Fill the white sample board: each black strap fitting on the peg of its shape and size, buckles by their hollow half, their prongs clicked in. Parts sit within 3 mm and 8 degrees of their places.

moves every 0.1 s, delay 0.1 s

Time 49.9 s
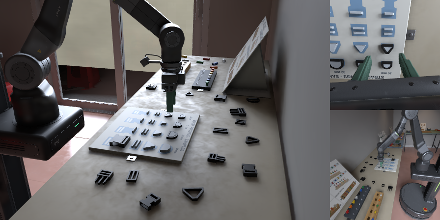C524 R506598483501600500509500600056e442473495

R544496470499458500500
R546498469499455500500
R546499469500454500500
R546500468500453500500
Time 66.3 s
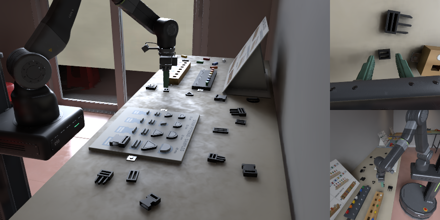C524 R500604554500600499507501600043e439480530

R499500499
R499499499500500500500
hold
hold
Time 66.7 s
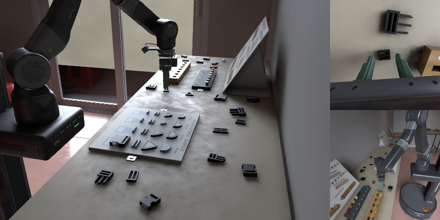C524 R500605554500600500508500600043e440480530

hold
hold
R499500498
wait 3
R499504499
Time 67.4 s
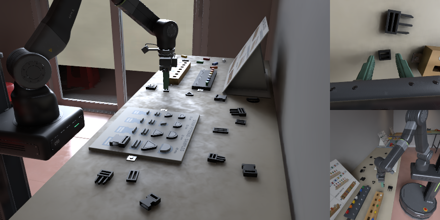C524 R500605554500600500508500600043e440480530

R499509498500499500500
R499510499
R499508499500499500473
R499504499
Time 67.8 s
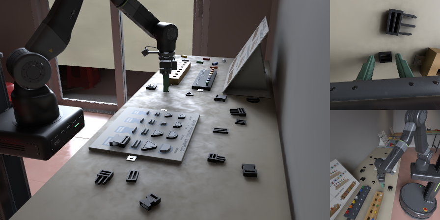C524 R500608554500600500507500600043e441482531

R500501499
R500500500
R499500500
hold
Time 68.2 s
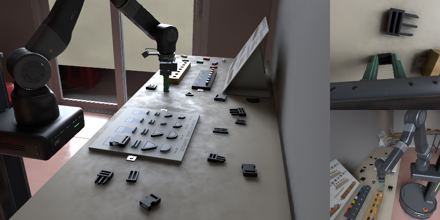C524 R500610554500600499506501600027e442482531

hold
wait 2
R499492499
R499484498
R498479493
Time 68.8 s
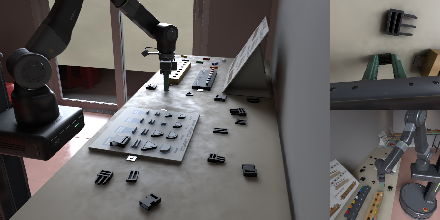C524 R500608553500600499506501600027e441482531

R497477486500501500500
R496479473500502500500
R495483460500502500500
R493489449500503500500
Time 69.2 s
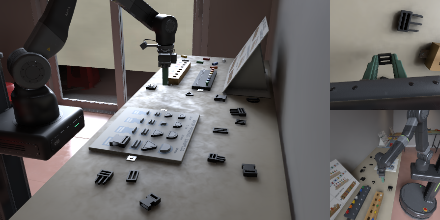C524 R499599545500600500508500600027e437476525

R492494443500504500500
R492497441500504500500
R492499441499505500500
R491500442499506500500
